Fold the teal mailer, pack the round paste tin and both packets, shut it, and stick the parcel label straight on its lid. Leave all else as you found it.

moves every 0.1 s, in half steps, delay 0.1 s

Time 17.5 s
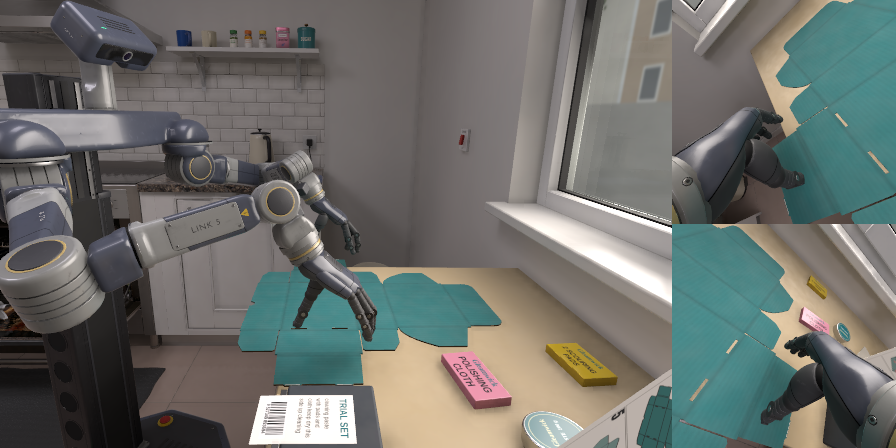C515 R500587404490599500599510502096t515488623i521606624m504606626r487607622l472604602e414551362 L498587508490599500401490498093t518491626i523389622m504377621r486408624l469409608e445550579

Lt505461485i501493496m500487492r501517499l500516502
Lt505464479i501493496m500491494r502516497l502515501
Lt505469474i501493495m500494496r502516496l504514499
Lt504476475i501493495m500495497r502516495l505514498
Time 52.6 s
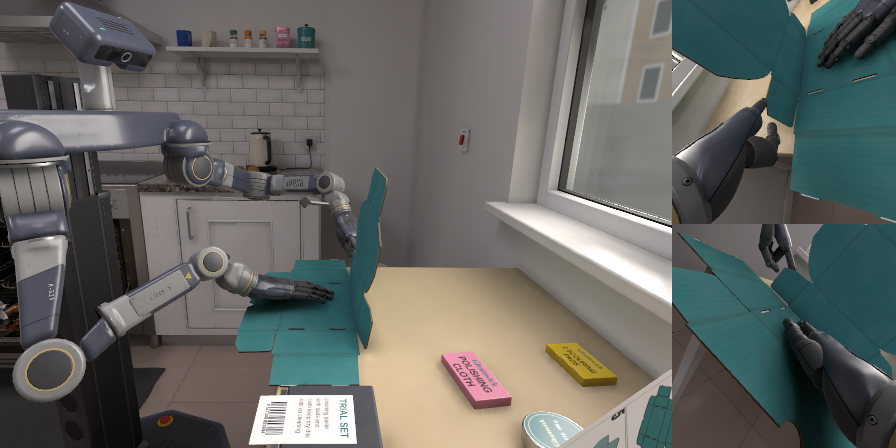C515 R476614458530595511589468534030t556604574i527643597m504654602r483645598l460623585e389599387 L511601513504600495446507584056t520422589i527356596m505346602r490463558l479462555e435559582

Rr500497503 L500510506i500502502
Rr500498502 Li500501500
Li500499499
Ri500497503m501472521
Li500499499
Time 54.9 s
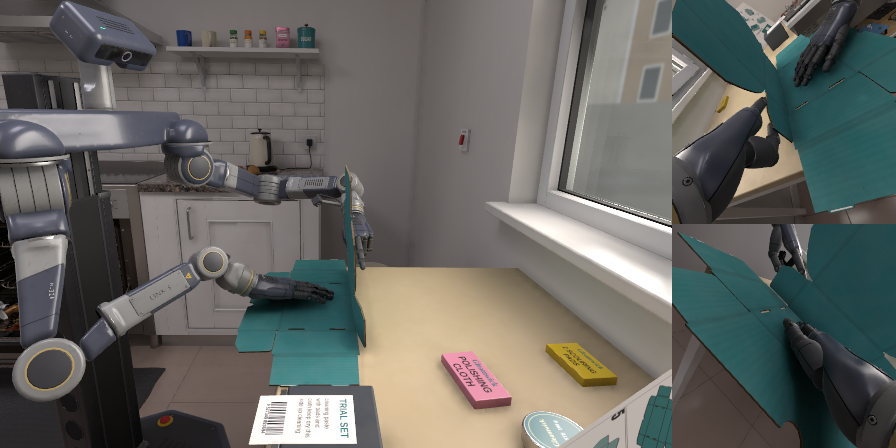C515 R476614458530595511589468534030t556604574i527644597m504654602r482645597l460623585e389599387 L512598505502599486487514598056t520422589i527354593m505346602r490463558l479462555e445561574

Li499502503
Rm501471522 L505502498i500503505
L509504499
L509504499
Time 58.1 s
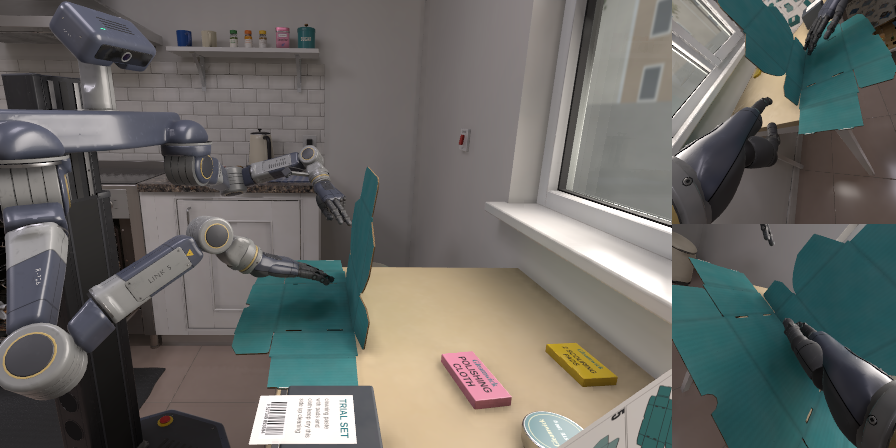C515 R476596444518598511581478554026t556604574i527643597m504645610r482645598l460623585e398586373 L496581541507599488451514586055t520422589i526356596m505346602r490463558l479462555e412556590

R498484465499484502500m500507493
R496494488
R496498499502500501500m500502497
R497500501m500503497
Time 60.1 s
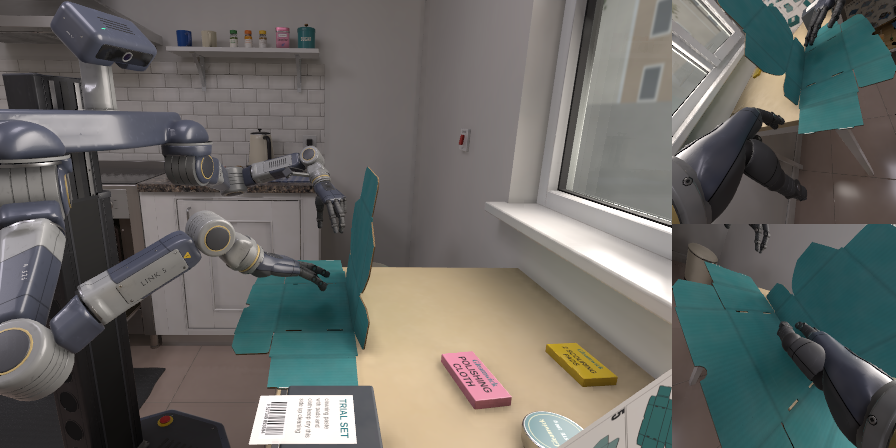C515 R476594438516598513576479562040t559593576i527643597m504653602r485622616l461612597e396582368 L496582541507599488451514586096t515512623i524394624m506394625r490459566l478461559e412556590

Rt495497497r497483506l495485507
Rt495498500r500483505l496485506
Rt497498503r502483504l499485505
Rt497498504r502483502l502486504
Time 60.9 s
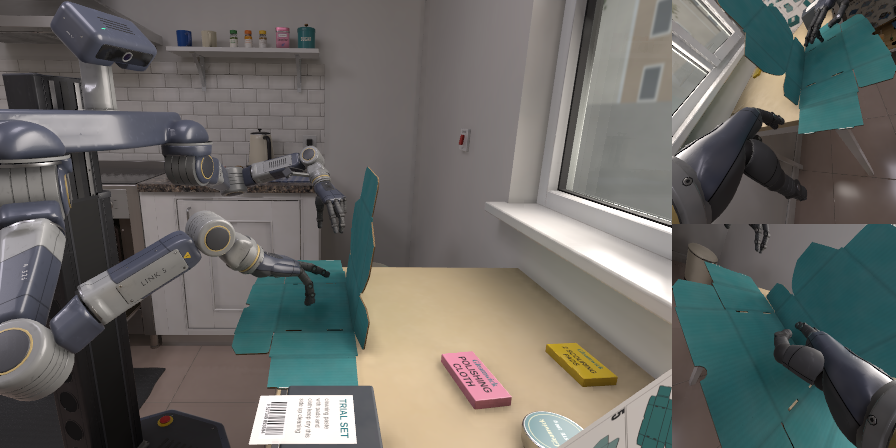C515 R476594438516598513576479562047t549586578i527643597m504653602r484578626l460574609e396582368 L496582541507599488451514586096t515512623i524394624m506394625r490459566l478461559e412556590

Rt499499501r502484496l505487499 B500500501
Rt499499501r502484495l505487498 B495495508
Rr502485494l505487497 B486486522
Rr502485493l505487496 B476475538
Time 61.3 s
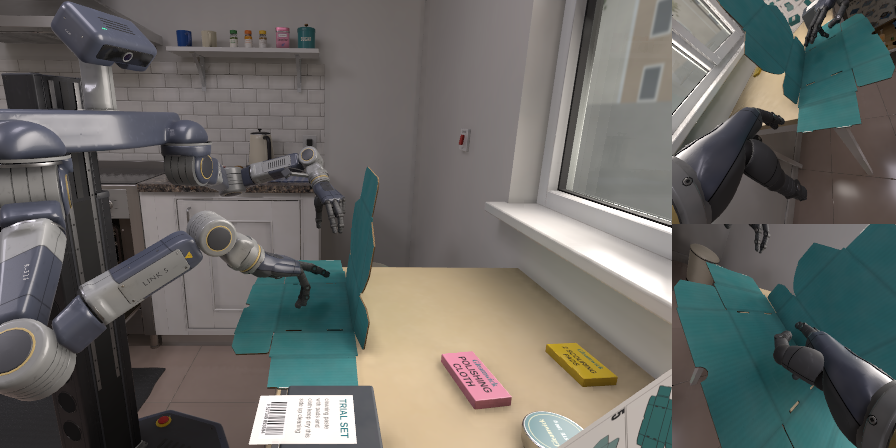C515 R475594439515598513575480563048t548585580i527643597m504653602r487556621l466558608e396582368 L494582542507599488450514585096t515512623i523394624m506394625r490459566l478461559e410556590

Rr502486492l504488495 B468466550
Rr502487491l504488494 B462460559
Rt499500501r502488490l505489493 B461458563
Rr502488489l504491493 B462459562
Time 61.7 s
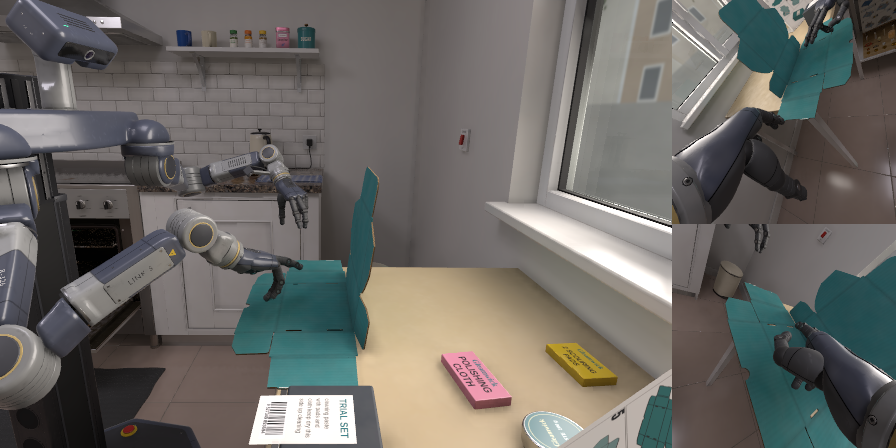C515 R458593447513598516562479576049t548585581i527643597m504653602r490536609l474543601e394582362 L457581552510599490435514575096t515512623i523394624m506394625r490459566l478461559e365556584

Rr501489489l502491492 B466463556
Rt499500501r501490488l501491492 B472470545
Rr501494490l499491491 B481480531
Rr501497492l499492491 B491491515
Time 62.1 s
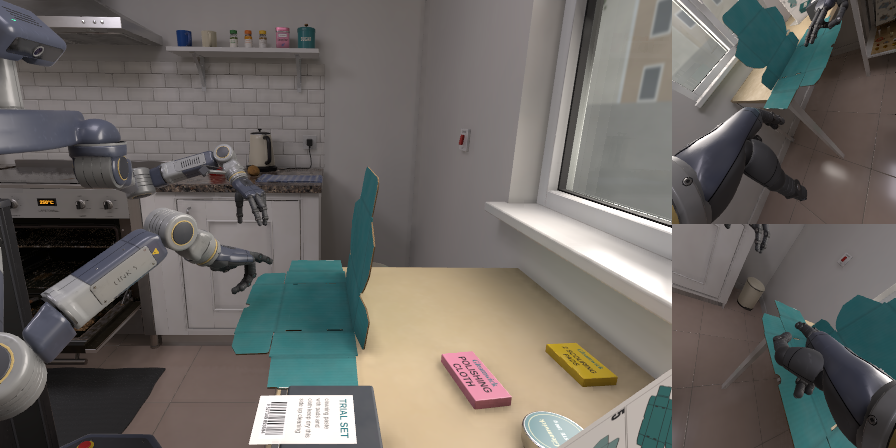C515 R446593450511598518551479583049t547585582i527643597m504653602r492524596l477533592e394582359 L432581554511599491426514566096t515512623i523394624m506394625r490459566l478461559e339556575

Rr500499494l499493491
Rt500500499r500500495l501496493
Rt501501498r500500495l501499494
Rt502501497r500500495l502500496
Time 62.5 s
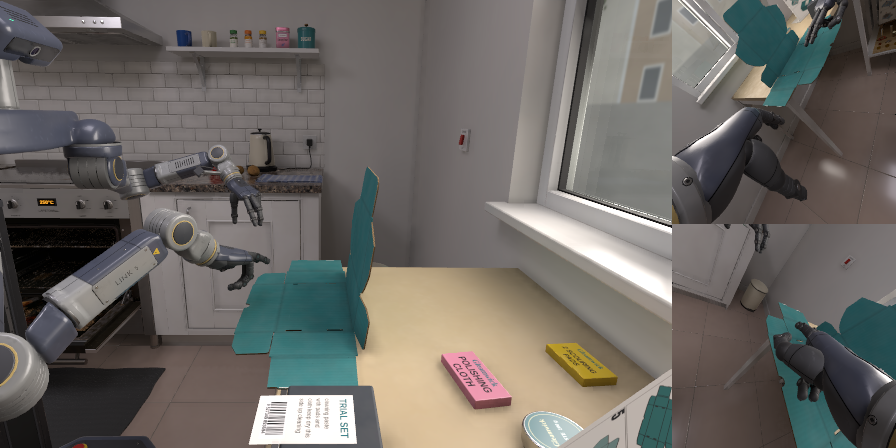C515 R446594452510598518550480584049t547585582i527643597m504653602r492523587l478526581e394582358 L430582555511599491425514565096t515512623i523394624m506394625r490459566l478461559e334556573

Rt503501497r500501495l501500496
Rt503501497r500501495l500500496
Rt502501497r500501495l500500496
Rr500501495l500501496
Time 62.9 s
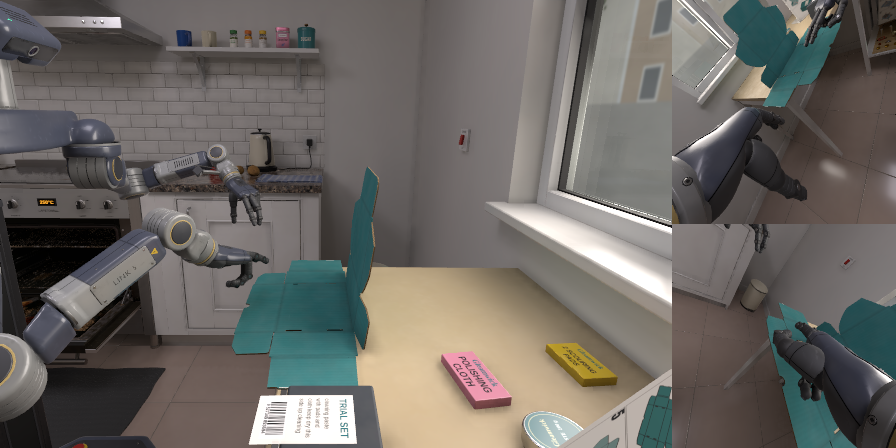C515 R445594451511598518550479584047t550586578i527643597m504653602r492524580l479526576e394582358 L430582555511599491425514565096t515512623i523394624m506394625r490459566l478461559e333556573

Rt500500499r500501495l500501496
Rr500502496l500501496
Rt500500501r499502496l500501496
Rr499502496l500501496
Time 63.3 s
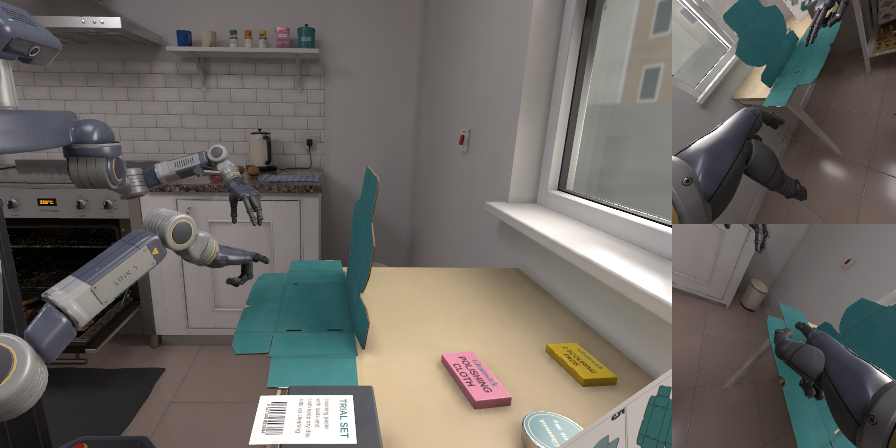C515 R445594451510598518550479584047t550586576i527643597m504653602r492525574l479527570e394582358 L430582555511599491425514565096t515512623i523394624m506394625r490459566l478461559e334556573

Rt500500501r500502496l499501496
Rr500502496l499501496
Rr500502496l499502496
Rr499503496l500502497
Rr499503496l500502497
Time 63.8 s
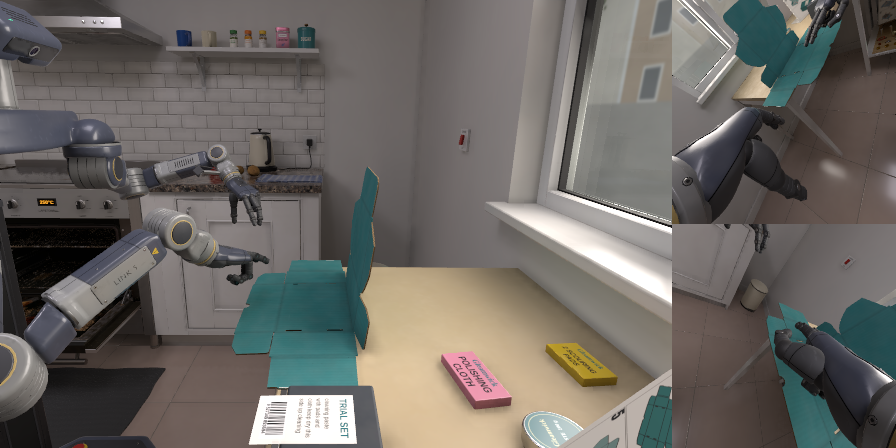C515 R445594451510598518550479584047t550587577i527643597m504653602r491529567l478529564e394582358 L430582555511599491425514565096t515512623i523394624m506394625r490459566l478461559e334556573

Rr500503497l500502497
Rr500503497l499502497
Rr500503497l499502497
Rr499503497l499502497
Rr499503497l499503497
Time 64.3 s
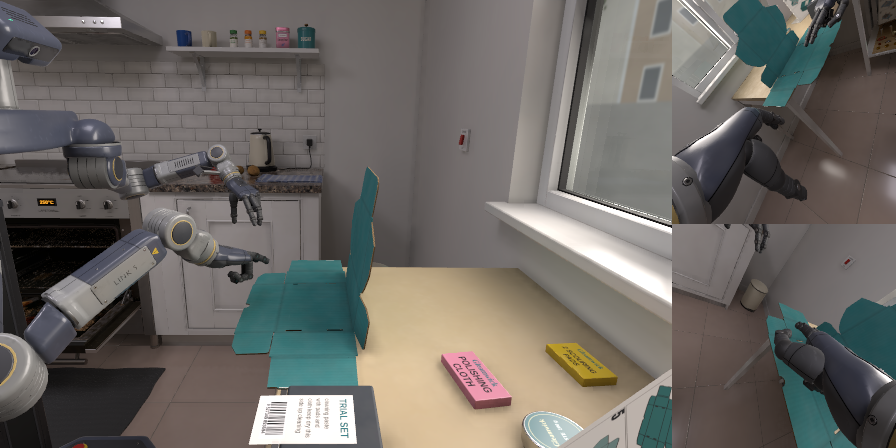C515 R445594451510598518550479584047t550587577i527643597m504653602r491534562l478532559e394582358 L430582555511599491425514565096t515512623i523394624m506394625r490459566l478461559e334556573

Rr500503497l499503497
Rl499503497
hold
hold
hold
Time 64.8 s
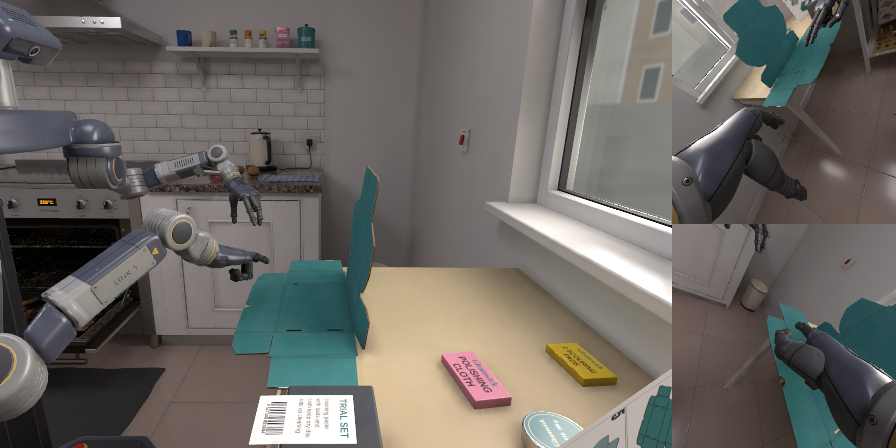C515 R445594451510598518550479584047t550587577i527643597m504653602r490538558l476537554e394582358 L430582555511599491425514565096t515512623i523394624m506394625r490459566l478461559e334556573

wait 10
Rt501500500
Rt503498503i500498502
Rt511484518i498490511m500493507r500498506l500499502
Rt504448541i496480518m500481515r499500530l501494515
Rt472418543i495472520m500465520r498525557l499509543
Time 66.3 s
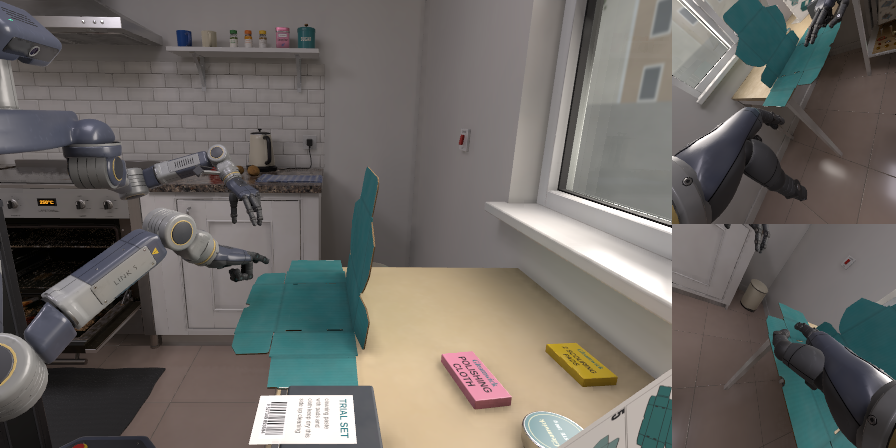C515 R445594451510598518550479584048t555583583i526640601m504652604r491537560l476537555e394582358 L430582555511599491425514565096t515512623i523394624m506394625r490459566l478461559e334556573

Rt455423526i497473516m500466515r497562555l495546551
Rt461450505i498482509m500477508r498562531l496570530
Rt482477497m500487503l499553506
Rt496490498r500518498l500522495
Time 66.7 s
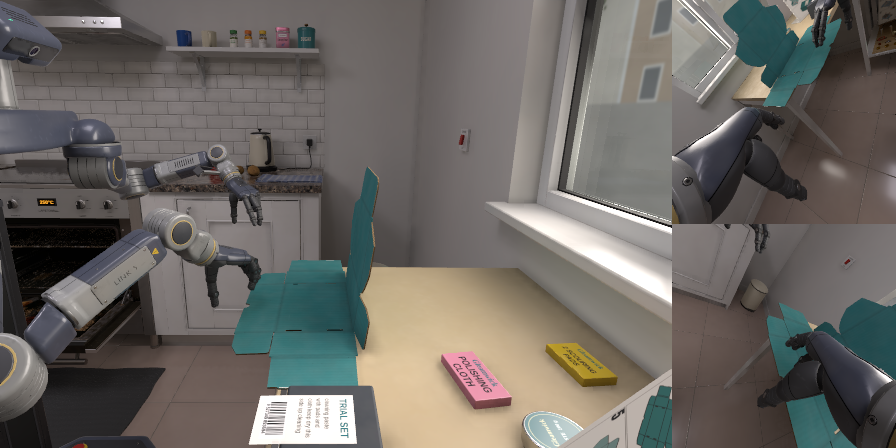C515 R445594451510598518550479584096t521497625i521609623m504613625r488587624l473577610e394582358 L430582555511599491425514565096t515512623i523394624m506394625r490459566l478461559e334556573

Rt497497499r500510498l500510495
hold
Rt499505501i501503499m500505499r500497499l499499501
Rt503518502i502511495m500517495r500488502l498489505
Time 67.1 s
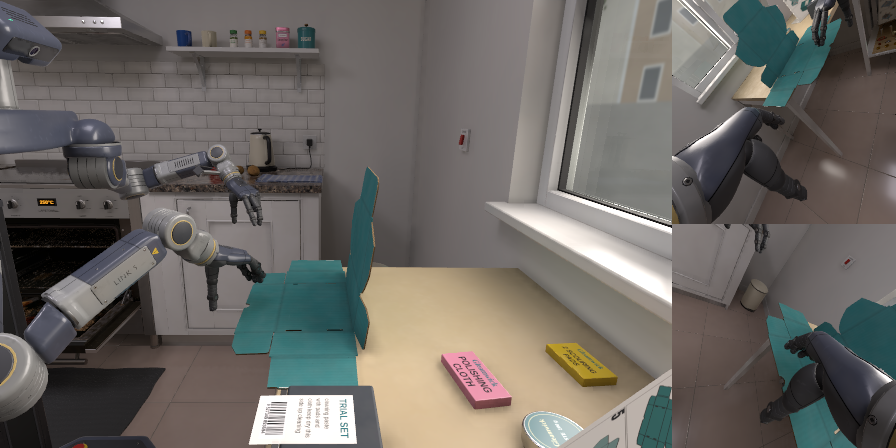C515 R445594451510598518550479584096t515488623i521606624m504607626r488606622l472603603e394582358 L430582555511599491425514565096t515512623i523394624m506394625r490459566l478461559e334556573

Rt504529503i503507497m500517495r499483503l496485507
Rt504536501i502507497m500517493r496483502l497485505
Rt504538495i502507497m500516492r497483500l498484504
Rt505540487m500516490r499483499l499484503
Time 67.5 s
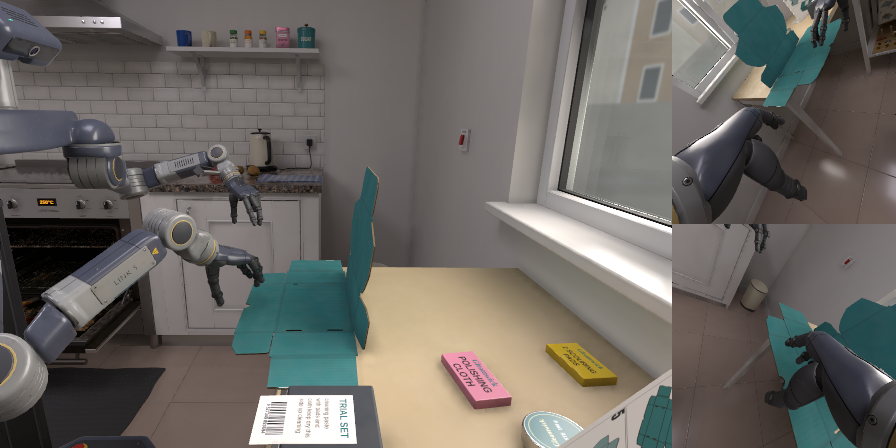C515 R445594451510598518550479584087t519516626i523612622m504625620r486589624l468589610e394582358 L430582555511599491425514565096t515512623i523394624m506394625r490459566l478461559e334556573

Rt505537482i501507496m500513492r502484498l501485501
Rt505533477i500506496m500509495r502484497l504486500
Rt504526477i500506496m500506497r502484495l505486499
Rt503519480i501507495m500506496r502485494l505487498
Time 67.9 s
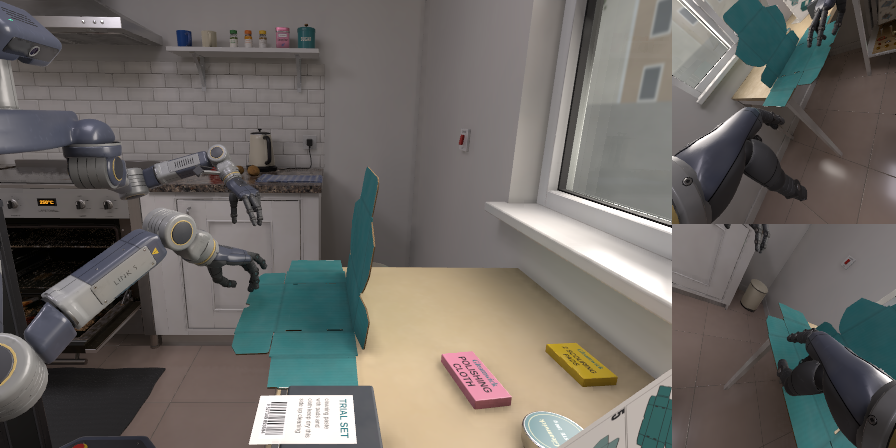C515 R445594451510598518550479584050t526569604i524622616m504645609r486565621l470566612e394582358 L430582555511599491425514565096t515512623i523394624m506394625r490459566l478461559e334556573

Rt501511487i501509493m500506495r502486493l505486497
Rt499505494i501509493m500506495r502486492l505487496
Rt497502498i501509492m500504496r502487491l505487495
Rt496501499i501509491r502488491l505488494
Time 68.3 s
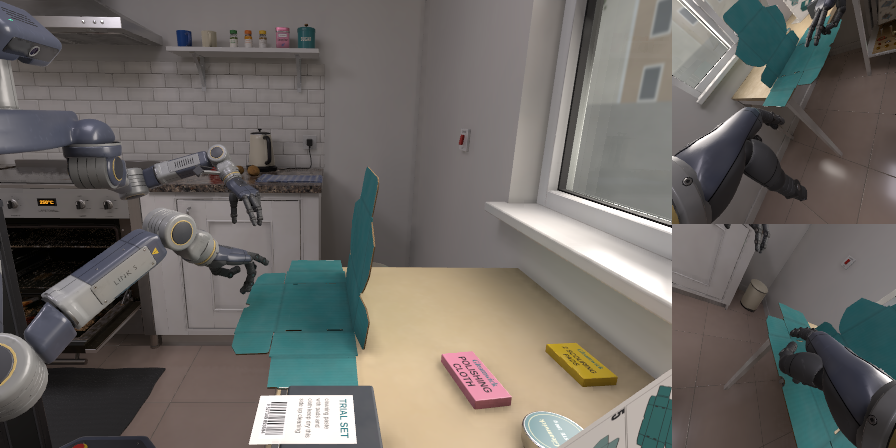C515 R445594451510598518550479584043t529583588i525631609m504652604r488548613l476551609e394582358 L430582555511599491425514565096t515512623i523394624m506394625r490459566l478461559e334556573

Ri501508491r502489490l505488493
Ri501507493r502490489l504491494
Rt499499501r501491489l504494495
Rt499498502r501492488l503497496
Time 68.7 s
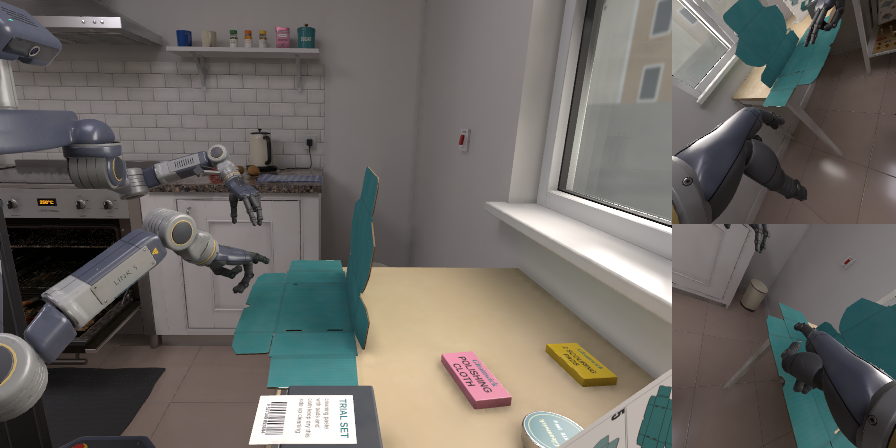C515 R445594451510598518550479584049t525584587i527642598m504653602r491533601l480535601e394582358 L430582555511599491425514565096t515512623i523394624m506394625r490459566l478461559e334556573

Rt499497503i500500499r501493488l503499497
Rt500498502i500501498r500495490l503499497
Rt501501499i500502497r500498492l503499497
Rt501502497i500504495r500499493l503499496
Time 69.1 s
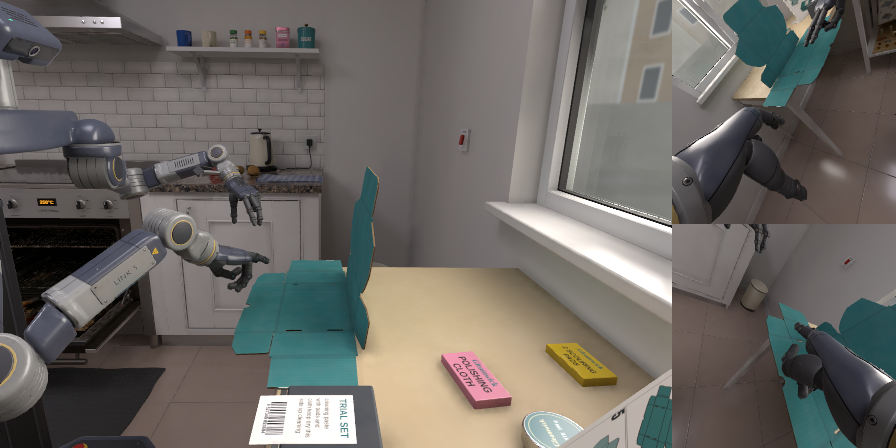C515 R445594451510598518550479584051t524581590i527642599m504653602r492524586l482532596e394582358 L430582555511599491425514565096t515512623i523394624m506394625r490459566l478461559e334556573

R489502479500502500500t501502498r500500494l504500497 L512498479503506499500t500486502i500511501m500508500
R470506442500504500500t500500499r500501495l505501497 L537496441505514498500t500483502i500515501m500512500
R459510416501506498500t500499501i500500499r500502496l505502497 L556494414507522498500t500489501i500513500m500512500e574486515
R455512410500506500500t499498502r500502496l504502498 L560492407507524498500t500495500i500504500m500505500e582480514
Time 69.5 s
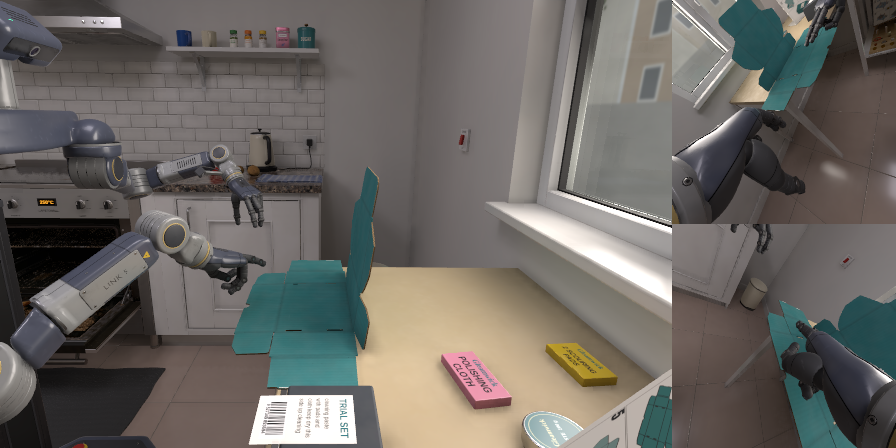C515 R443594446511598518552479583051t525583588i527646594m504653602r492524578l482528592e388584355 L434582550511599492428513569084t515502624i523405626m506401625r490459566l478461559e338556574

R454512412500506500500t499498503r499502496l504502498 L560492409507524498500t500498500i500502500m500505500e589480508
R454514412500506500500t499497504i500503496r499502495l504501497 L559494411507522498500t500496500i500502500m500502500e592484500
R454514412500508500500t499496505r499502495e389512484 L558494413506522496500t500490500i500506500m500504500r500500498l501500499e595482493
R454514412499506502500t499496505r500502496l504501497 L558494413506524496500t500498500i500501500m500501500r500501500l501500500e597482485
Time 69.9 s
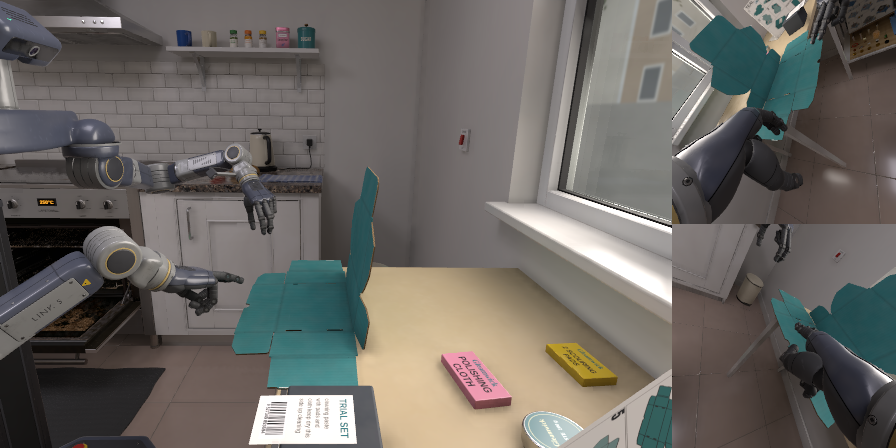C515 R433597427513598518556478580053t524581591i526643598m504653602r492527572l483528588e365590349 L447580530510599496442510581071t515496625i523411625m506408625r490459566l478461559e358552575

R460528440499506502500t503498501i501501498r500502496l503500496 L559494411508524496500t500503500i500499500m500502500e603478477
R473552488499506502500t504504493r500502496l502499496 L560494409508524496500r500500501l500500501e602480468
R487564534499506502500r499503496l501499496 L559496411505522498500e599484458
R500564564500506500500i500503497r499503496l501500496e496520528 L558496413505522498500e595482450
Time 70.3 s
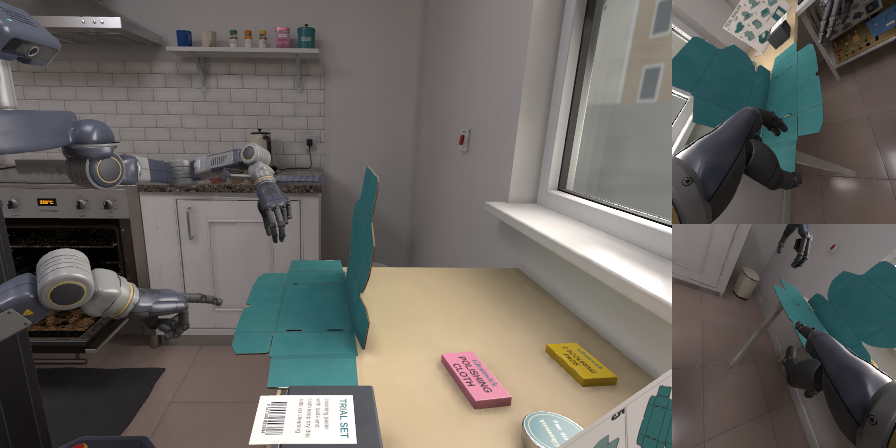C515 R425606417514598517560478577053t527581591i527643597m504653602r491530566l483527584e343595353 L462579508512599499460506592069t515495625i523411625m506411625r490460566l479461559e385546567

R509558578500508500500r499503497l501500496e519518524 L558494413508524496500e592480443
R516552583500508500500i500502498r499503497l502500496e530528539 L559494411508524496500e589482433
R529538577501506498500i500498502r500503497l502500495e534540564 L558494415506522496500e580482428
R545520568501506498500r500503497l502500495 L551494421506520496500
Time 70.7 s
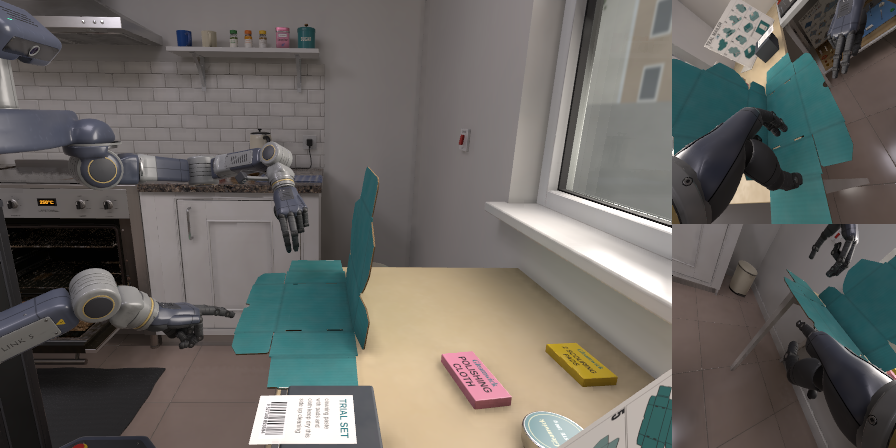C515 R427617431514598517564478574052t528583588i527646594m504653602r490534562l483527579e347598359 L473579491513599502475502597070t515496625i523411625m506411625r490460566l479461560e400543557

R547506556501506498500i500501499r500503498l501501496 L550494425505518498500
R526502533i500504495l501501496 L553494422503512497500
Rl501501496 L554500418503508497500
Ri500501499l501501495 L548520422e542492411
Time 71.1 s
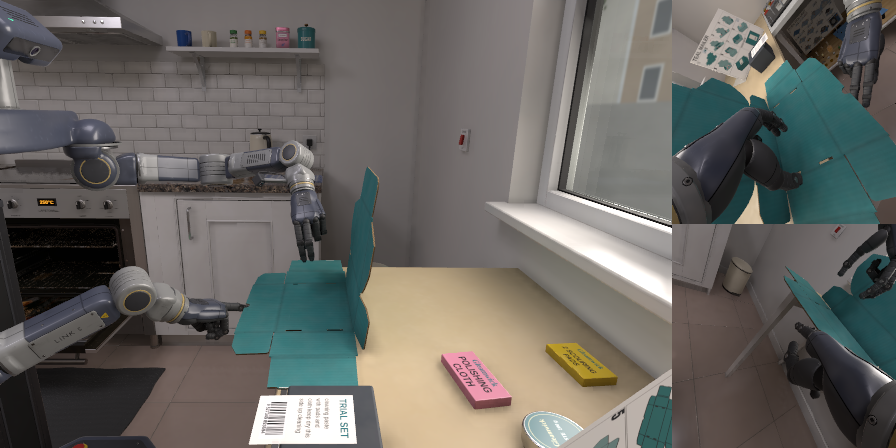C515 R436620443515598516566478572051t528583588i527644596m504653602r491538558l483527574e354605374 L485578474515599503488499599070t515496625i523411625m506411625r490460566l479461560e414540539

Rl501501495 L540546438
Rl501501496 L522576470
Rl501501496 L505592493
Rl500502496 L499570502
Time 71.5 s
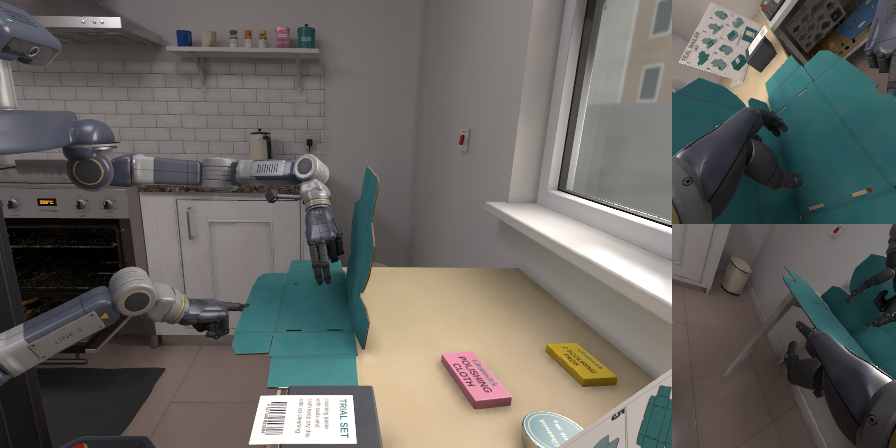C515 R436620443516597517566477571051t528583588i527645595m504653602r491538558l482529568e354606374 L494590460515599504490497599070t515496625i523411625m506411625r490460566l479461560e420545523

Rl500502496 L497540501
Rl500502496 L497524501
R498498499l500502496 L497518501
R500494500l500502496 L497518503i501498500
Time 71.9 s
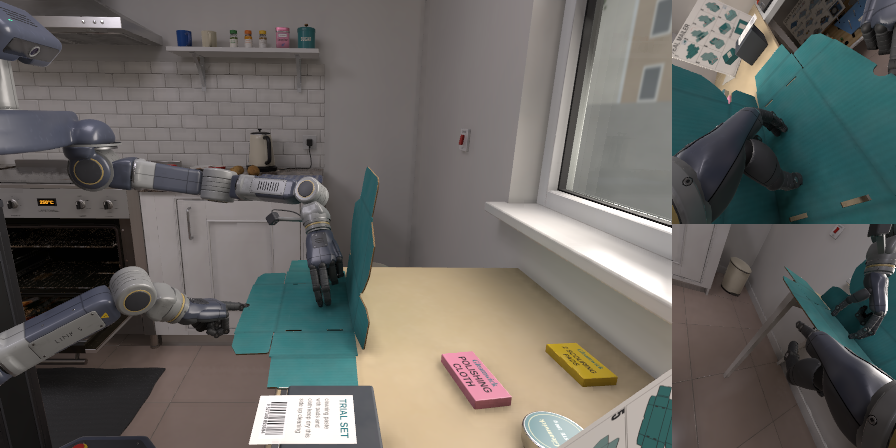C515 R436620443516597517566477571051t528583587i527645595m504653602r491538558l481531563e354606374 L494598460516599503490499599069t515496625i523412625m506411625r490460566l479461560e420548523

R501482498499500502500l500502496
R501454496496500505500l500502497e549490484
R501426498493500508500l500503497e588474465 L499516502
R513414499491500507500m499502498l500503497e621454458
